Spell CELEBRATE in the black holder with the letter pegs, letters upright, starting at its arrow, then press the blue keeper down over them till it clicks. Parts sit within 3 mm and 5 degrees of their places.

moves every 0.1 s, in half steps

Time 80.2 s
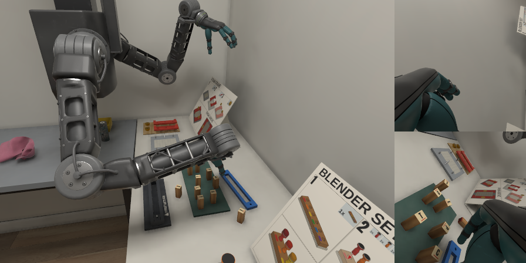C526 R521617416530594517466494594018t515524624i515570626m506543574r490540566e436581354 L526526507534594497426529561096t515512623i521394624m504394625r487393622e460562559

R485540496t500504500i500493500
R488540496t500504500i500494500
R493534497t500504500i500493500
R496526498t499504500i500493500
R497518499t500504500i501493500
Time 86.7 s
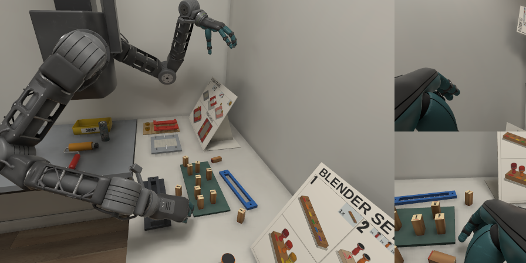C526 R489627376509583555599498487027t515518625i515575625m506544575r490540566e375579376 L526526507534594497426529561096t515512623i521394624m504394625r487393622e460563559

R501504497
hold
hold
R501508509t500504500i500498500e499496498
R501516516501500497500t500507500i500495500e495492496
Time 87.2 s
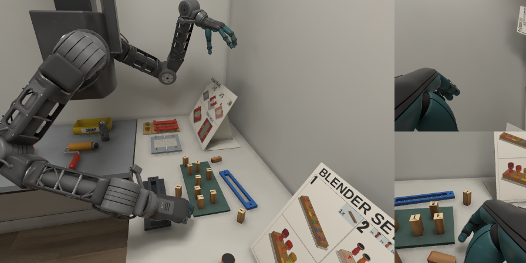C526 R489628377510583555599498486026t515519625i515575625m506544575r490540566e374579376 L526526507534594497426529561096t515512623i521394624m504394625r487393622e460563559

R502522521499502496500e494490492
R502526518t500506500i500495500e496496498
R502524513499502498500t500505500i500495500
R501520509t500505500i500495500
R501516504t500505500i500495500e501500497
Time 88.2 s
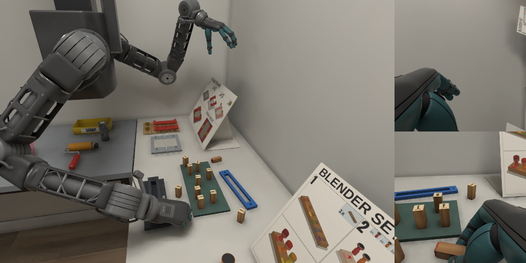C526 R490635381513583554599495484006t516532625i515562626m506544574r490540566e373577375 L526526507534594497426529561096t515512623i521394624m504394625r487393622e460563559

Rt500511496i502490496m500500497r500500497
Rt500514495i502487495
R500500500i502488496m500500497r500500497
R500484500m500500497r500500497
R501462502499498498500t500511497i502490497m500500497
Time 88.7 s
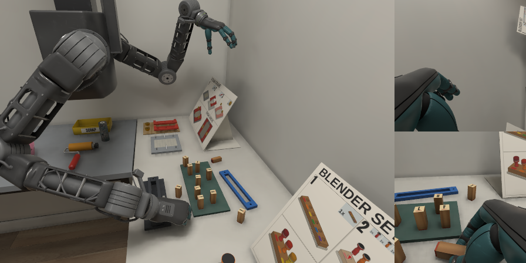C526 R490633381513583554599495484004t516533624i516561625m506544570r490540561e373577375 L526526507534594497426529561096t515512623i521394624m504394625r487393622e460563559

R503436501490486500500t500507498i501494498m500500497r500500497
R506422501479472502500t500506499i500495499m500500497
R507422500471460503500t500507498i500494498m500500497r500501498
R506436498464452500500t501508498i501492498m500500497e532486447
R503452491459446496500t501510497i502491497m500500497r500501498e535490455
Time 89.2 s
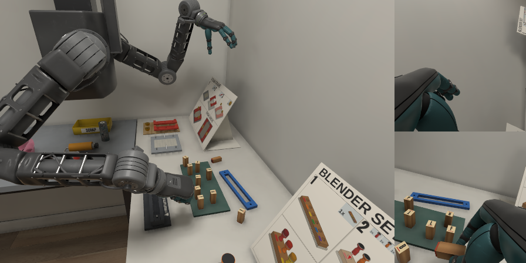C526 R490616380499594535599495516005t516533625i515562625m507544565r490541558e376571363 L526526507534594497426529561096t515512623i521394624m504394625r487393622e460563559

R500466483458444492500t500508498i501492498r500501498e532496466
R499476477461442488500t501506498i501494498r500501499e525496473
R498486475463442484500m500500501r500501501e517496482
R496492476464442479500r500500501e508504497
R493496476464442476500t500507498i501494499r500500501e497500502
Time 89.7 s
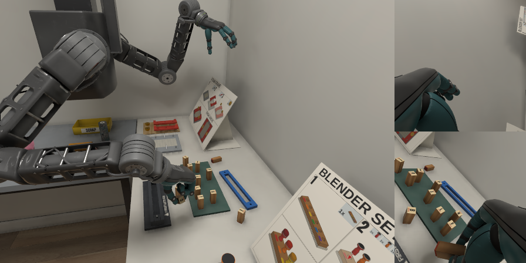C526 R490612373505600499576496565005t516533624i516562625m507544565r490542558e381570357 L526526507534594497426529561096t515512623i521394624m504394625r487393622e460563559

R491500477468442471500e490506517
R490502475471440469500e485510525
R489504473476440465500m500500501e481504522
R490502471479442461500t501506499e479494512
R491502465482442459500e484494508
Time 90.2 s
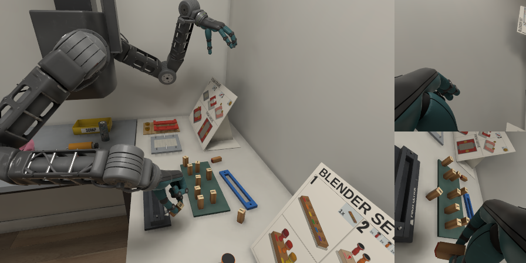C526 R489612365540591488532498595005t516533624i516562626m507544566r490542558e377571361 L526526507534594497426529561096t515512623i521394624m504394625r487393622e460563559

R489504462486442459500t501507498
R491504458491442458500t501508498i501492498m500500499
R491506455495442457500t501509497i501490497r500500499
R493514447501442458500t500508498i501491497m500501498
R493528444505446461500t500509497i501490497
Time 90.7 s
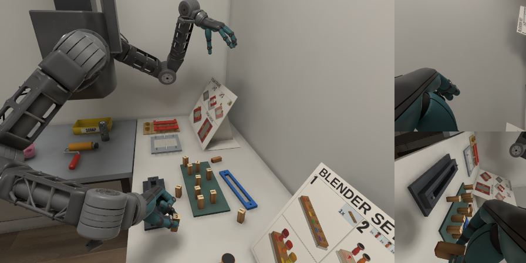C526 R487613354571569515480499598005t516533624i515561625m507545564r490542557e379573361 L526526507534594497426529561096t515512623i521394624m504394625r487393622e460563559

R496552452506456467500t500508498i501492498
R499572467506466477500t500509497i501491497r500501499
R499570484502480489500t500508498i501492498
R499554496499494496500t501509497i502491497
R497530499t501511497i502490497m500500499
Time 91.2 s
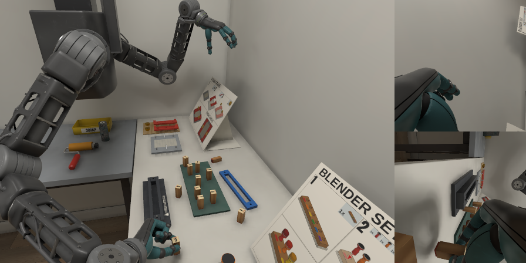C526 R487628348576556533461500592005t516533624i516561625m507545564r490543556e391578358 L526526507534594497426529561096t515512623i521394624m504394625r487393622e460562559

Rt501507498i501494498
Rt500506499m500499501r500499501
R500500500m500499502
Rr500499502
R500504500m500500502
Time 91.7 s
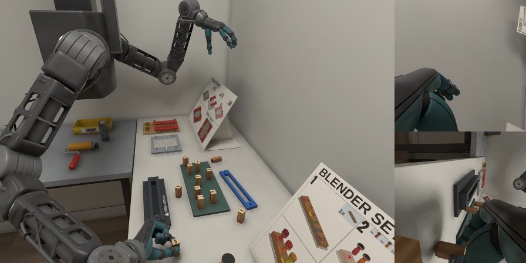C526 R487628348576557532461500592005t516533625i516562625m507544565r490542557e391578358 L526526507534594497426529561096t515512623i521394624m504394625r487393622e460563559

R500508500
R500510500
R500510500
R500508500
R500498500t501507498
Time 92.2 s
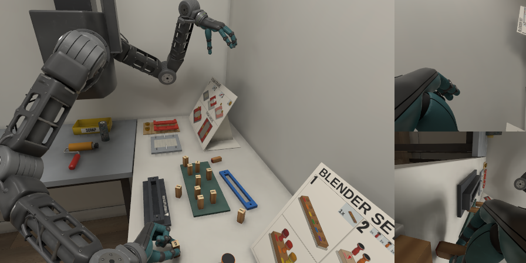C526 R487630348576557532461500592005t515533625i516562625m507544566r490542558e392578358 L526526507534594497426529561096t515512623i521394624m504394625r487393622e460563559

hold
Rt502507498
Rm500500499
hold
hold
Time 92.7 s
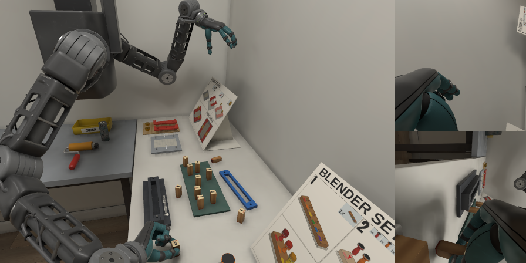C526 R487630348576557532461500592005t517533625i516562625m507544565r490542558e391578358 L526526507534594497426529561096t515512623i521394624m504394625r487393622e460563559

Rt500504499i500496499
R500498500t500501500i500499500
Rt500498500i500502500
Rt500496500i500504500
Rt500492500i500507500m500500501r500500501
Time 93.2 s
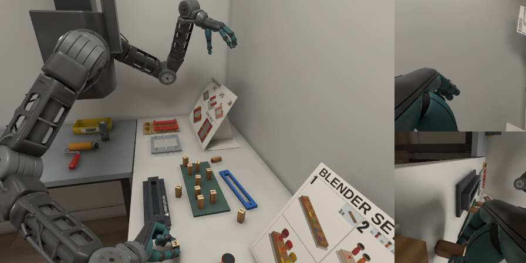C526 R487630348576557532461500592008t516531625i515564625m507544565r490542558e391578358 L526526507534594497426529561096t515512623i521394624m504394625r487393622e460563559

Rt500487500i500512500m500499505r500499504
Rt499489500i500509500m500500504r500499505
Rm499500506r500499505
Rt499498500m499500505r500499504
R500496500
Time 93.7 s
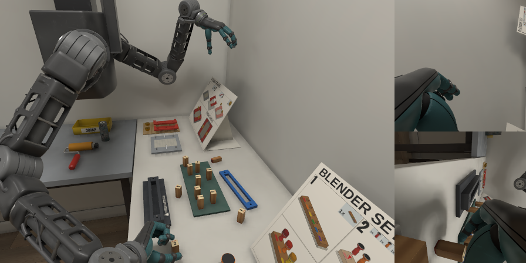C526 R487630348576557532461500592027t515518625i515575625m506543573r490540565e391578358 L526526507534594497426529561096t515512623i521394624m504394625r487393622e460563559

R501482502m500500502
R500464500
R500442500
R502428499
R502434499
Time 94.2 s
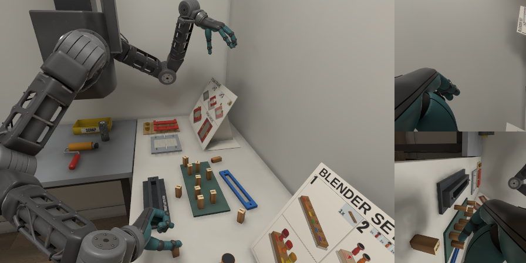C526 R487617348576557532461500592027t515518625i515575625m506543574r490540566e389576358 L526526507534594497426529561096t515512623i521394624m504394625r487393622e460563559

R502450499
R500472500
hold
hold
hold
R500496500e499490496 L500494500
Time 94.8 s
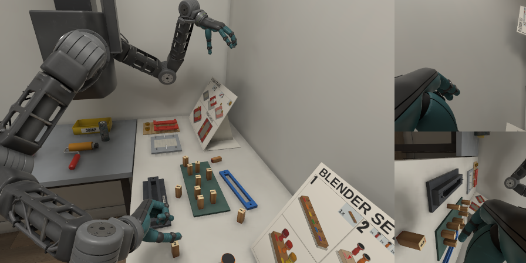C526 R487612348576557532461500592027t515518625i515575625m506543574r490540566e388575357 L526526507534594497426529561096t515512623i521394624m504394625r487393622e460563559

R500482500e499476496 L500482500e500482500
R500466500e501462497 L500466500e500466500
R500456500e500456500 L500456500e500456500
R500458500e502458499 L500458500e498458501
R500472500e502470499 L500472500e498470501
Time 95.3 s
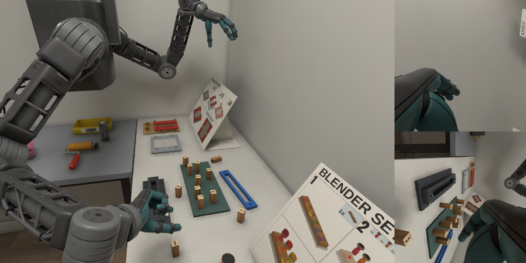C526 R487603348576557532461500592027t515518625i515575625m506543574r490540566e387566356 L526517507534594497426529561096t515512623i521394624m504394625r487393622e460554559

R500488500
L500498500
hold
hold
hold
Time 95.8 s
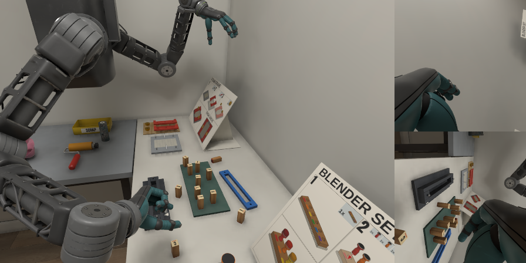C526 R487602348576557532461500592027t515518625i515575625m506543574r490540566e387564356 L526516507534594497426529561096t515512623i521394624m504394625r487393622e460553559

B498500500
B488500500
B474500500
B466500500
R492502498 B469500500
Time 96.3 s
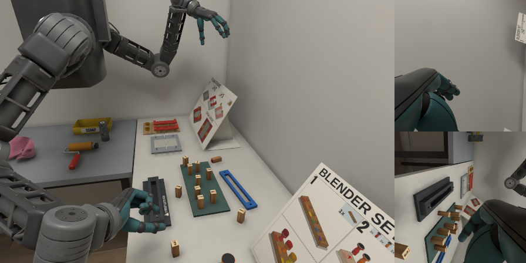C526 R476602346576557532461500592027t515518625i515575625m506543574r490540566e379564355 L515516505534594497426529561096t515512623i521394624m504394625r487393622e451552557

B483500500
hold
hold
hold
hold
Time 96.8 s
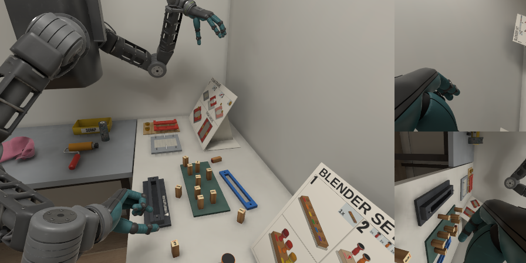C526 R475602346576557532461500592027t515518625i515575625m506543574r490540566e375564354 L513516504534594497426529561096t515512623i521394624m504394625r487393622e447552557

hold
hold
R514508503497500507500
R525516505494500516500
R542520508489502534500
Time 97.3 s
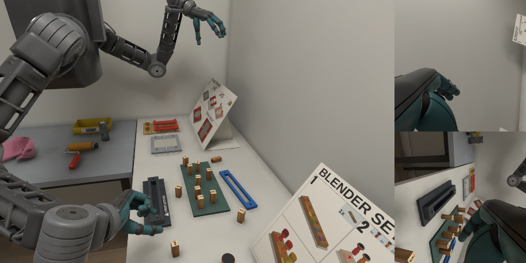C526 R478604346571564530461500592027t515518625i515575625m506543574r490540566e377564352 L513516504534594497426529561096t515512623i521394624m504394625r487393622e447552557

R550524510484502552500
R551526511481500561500
R547528509480500567500
R538538510480500567500e609450440
R533544509482500558500e612454455
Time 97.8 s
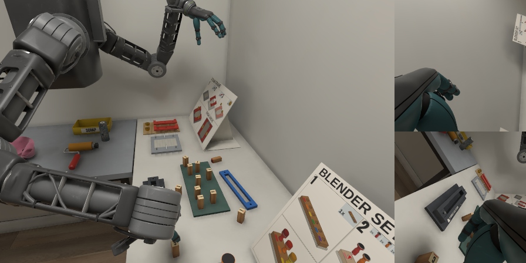C526 R487613349530594517463495593026t515518625i515575625m506543574r490540566e400554336 L513516504534594497426529561096t515512623i521394624m504394625r487393622e447552557

R522542504486500543500e586472478
R510534500491500526500
R501522502
R498508501499500503500
hold
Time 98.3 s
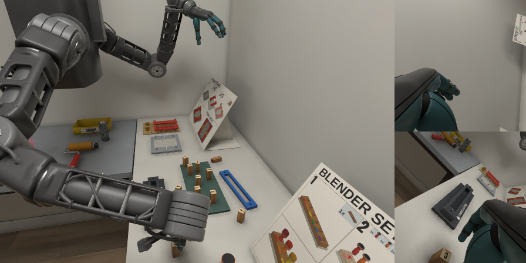C526 R489620349509599510464494593026t515518625i515575625m506543574r490540566e413551334 L513516504534594497426529561096t515512623i521394624m504394625r487393622e447552557

hold
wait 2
R497508502t500507500i500495500
R495518503
R493526504i500495500
R496528505t500506500i500495500
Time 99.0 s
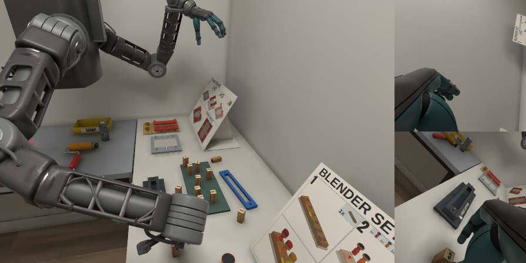C526 R488623349509599510464494593018t515524625i516571625m506543574r490540566e413552334 L513516504534594497426529561096t515512623i521394624m504394625r487393622e447553557

R498528504t500505500i500495500
R497524502t500506500i500495500
R498518501t500505500i500495500
R500512500t500506500i500495500
R500508500t500506500i500495500
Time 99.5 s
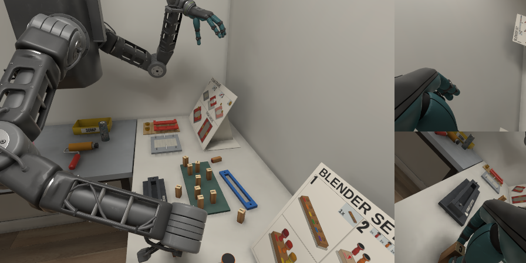C526 R488629350509599510464494593007t516532625i516564626m506543574r490540566e413554336 L513516504534594497426529561096t515512623i521394624m504394625r487393622e447553557

Rt500502499i500498499
Rt500506498i500494498
R500500500t500511496i501489496m500500497r500500497
Rt501514495i502487496
Rm500500497r500500497
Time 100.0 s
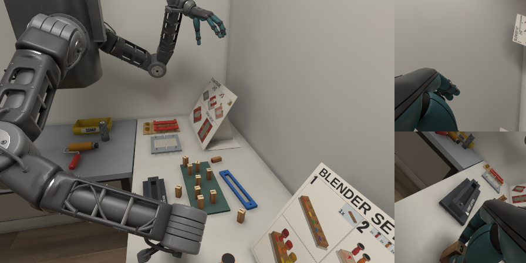C526 R488629350509599510464494593004t515534624i515562625m506544572r490540564e413554336 L513516504534594497426529561096t515512623i521394624m504394625r487393622e447553557

R500496500m500500497r500500497
R500482500m500500497
R500464500499504498500m500500497r500500497
R499444503492516498500
R496432508483532497500m500500497r500501497
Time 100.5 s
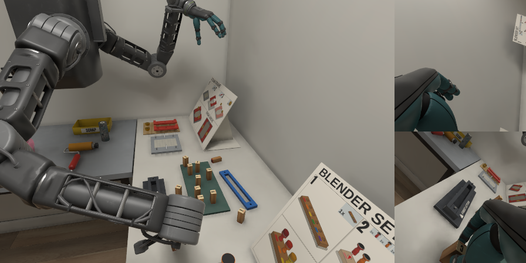C526 R488622350510599507469496595004t515534624i516562625m506544568r490540559e410552334 L513516504534594497426529561096t515512623i521394624m504394625r487393622e447553557

R491438518478546496500
R486452529476554497500
R484468537476560500500m500500497r500501498
R485480539479562502500
R486490536485564503500e448502516
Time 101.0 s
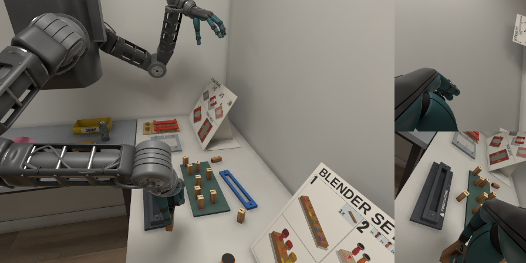C526 R484611357509598481516517597004t515534624i516562625m506544564r490542556e391550336 L513516504534594497426529561096t515512623i521394624m504394625r487393622e447553557

R486496536491566501500m500501499r499501499
R485498535498568501500
R482500534503568498500
R482500534509566492500
R479500536511564488500
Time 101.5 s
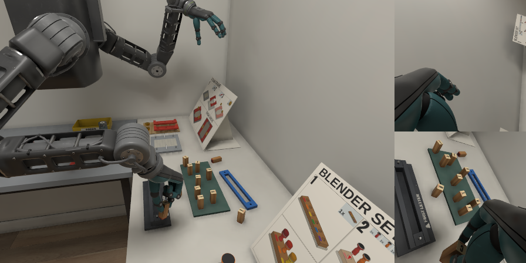C526 R480610365497598479569517571004t515534624i516562625m506545563r489543555e378555344 L513516504534594497426529561096t515512623i521394624m504394625r487393622e447552557

R474500540513562484500
R470504542513558479500
R466514550510552479500
R467522554508544480500
R476530540503528486500
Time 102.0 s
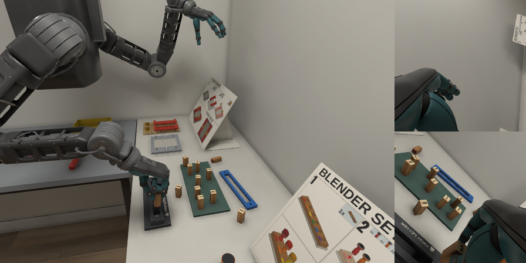C526 R473612376505599489594499533004t515534624i516562625m506545563r489543555e357563371 L513516504534594497426529561096t515512623i521394624m504394625r487393622e447552557

R489534519
R498524504
hold
R499500503502500499500
hold
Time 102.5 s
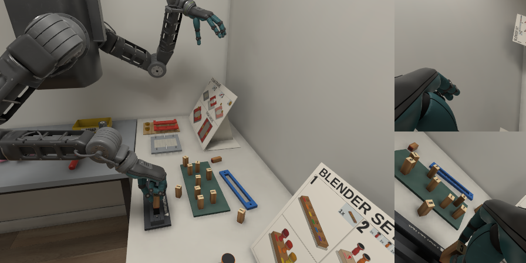C526 R471617380509599489597494525004t515534624i516562625m506545563r489543555e354564378 L513516504534594497426529561096t515512623i521394624m504394625r487393622e447552557

hold
R501500497
R499504498
R498508497501500497500
R496510498502502496500
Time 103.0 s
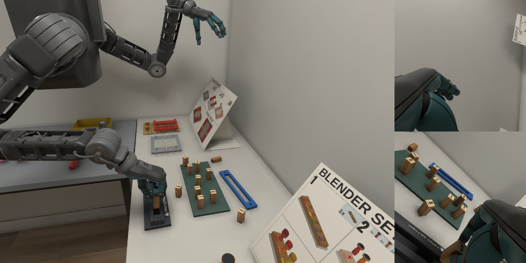C526 R471618380510599490597493525004t515534624i516562625m506545563r489543555e354564378 L513516504534594497426529561096t515512623i521394624m504394625r487393622e447552557

R495510496501502494500
R496510498503502493500
R496510498502502492500
R498510497502502492500
R498510497501502494500t502512496
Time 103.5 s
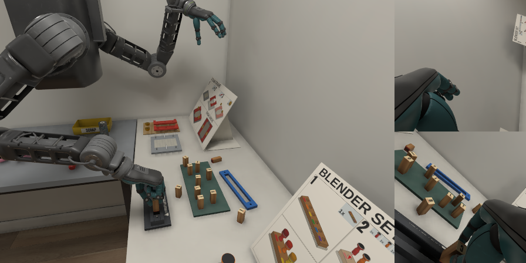C526 R470621379515598491596487523004t515534624i516562625m506545563r489543555e351562380 L513516504534594497426529561096t515512623i521394624m504394625r487393622e447552557

R498512497
R499512498
R500512500
R500510500
R499510498
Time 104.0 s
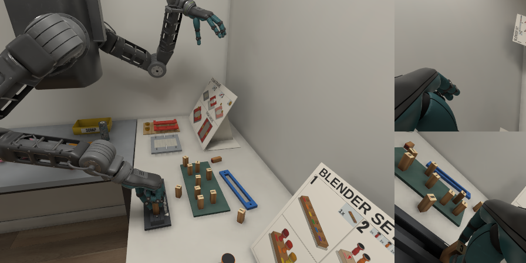C526 R470623379516598492596486522004t516534624i516562625m506545563r489543555e351562380 L513516504534594497426529561096t515512623i521394624m504394625r487393622e447552557

R499512498
R500512500
R500512500
R499512498
R499510498
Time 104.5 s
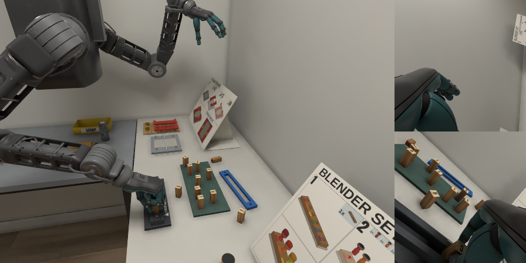C526 R470626379516598492596486522004t516535624i516562625m506545563r489543555e352563380 L513516504534594497426529561096t515512623i521394624m504394625r487393622e447552557

hold
hold
Rt501506498i501493498
R499502498t500499500i500499500
Rt500498500i500502500
Rt500496500i500504500
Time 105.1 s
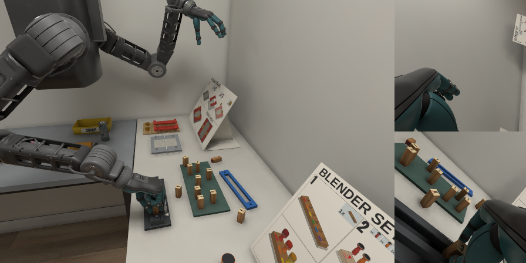C526 R470627379516598492596486522006t516533624i516564626m506545563r489543555e352563380 L513516504534594497426529561096t515512623i521394624m504394625r487393622e447553557

Rt500488500i500510500m500500502r500499503
Rt500486500i500513500m500499507r501498506
Ri500508500m500498507r501498508
Ri500502500m500499507
R500494500m500500505r500500504
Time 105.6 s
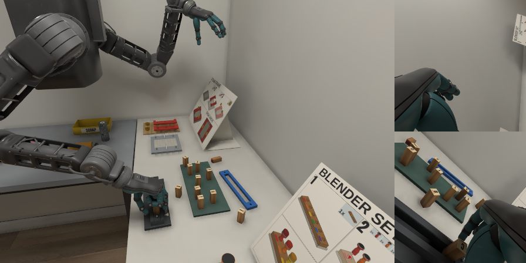C526 R470627378516598492596486522025t515519624i516576625m506543569r490541562e352563380 L513516504534594497426529561096t515512623i521394624m504394625r487393622e447552557

R500470500r500500503
R500442500m500500502e489490502
R500428500i499500500m500500501
R501430502
R501456502
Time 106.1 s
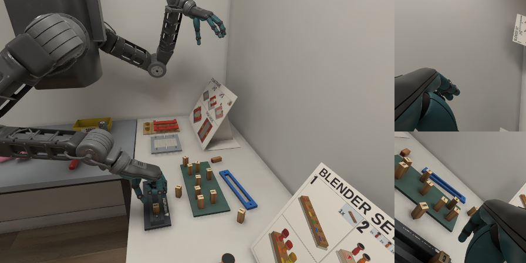C526 R470613379516598492596486522026t515518624i515575625m506543574r490540566e350560379 L513516504534594497426529561096t515512623i521394624m504394625r487393622e447552557

R500484500
hold
hold
B501500500
B510500500
